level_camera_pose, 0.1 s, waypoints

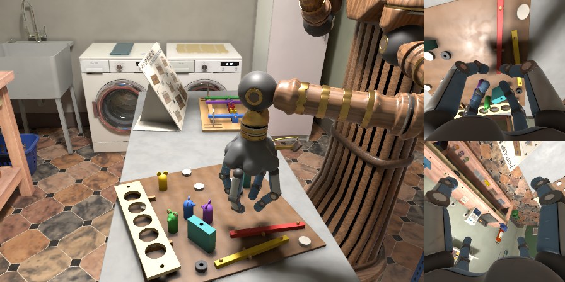R -200 -3 1272, -55 82 -17, 26 -3 -97, 195, tips 0 -110 179, 109 0 179, 0 109 179, -109 0 179. L 100 505 654, 0 100 1, 83 0 -56, 41, tips 0 30 179, 30 0 178, 0 -30 178, -30 0 178. Base. Camera 611, 1 46 89, 100 -3 0
R450499568445582483526497403195t500500500i500500500m500500500r500500500 L525626413500600501583500444041t500500500i500500500m500500500r500500500 B500500500

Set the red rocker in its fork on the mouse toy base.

R450499568446583483526497403195 L525633410499600500581500442041t500500499
